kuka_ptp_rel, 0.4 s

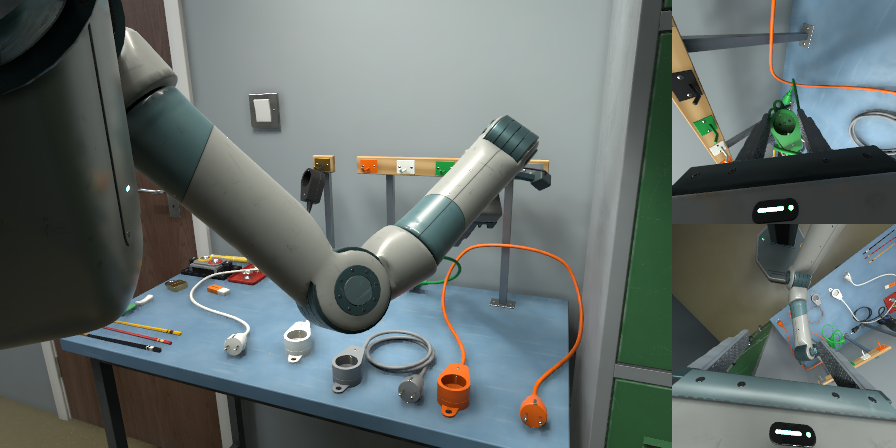R joints 117 0 -74 76 -66 111 -96, 513 100 637, 0 0 -100, 0 100 0, 128. L joints 36 -14 14 89 116 96 -48, 676 390 206, 12 71 -70, -28 -65 -71, 49. Torso joints 866. Camera 149 -390 494, 33 90 -28, 93 -36 -5

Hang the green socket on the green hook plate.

R: PTP_REL {A1 -0.02, A2 0.07, A3 0.01, A4 0.07, A5 0.01, A6 -0.01, A7 0.00}
L: PTP_REL {A1 -7.94, A2 2.88, A3 -7.58, A4 8.24, A5 -1.73, A6 -6.97, A7 19.90}
L: GRIP(38.3)
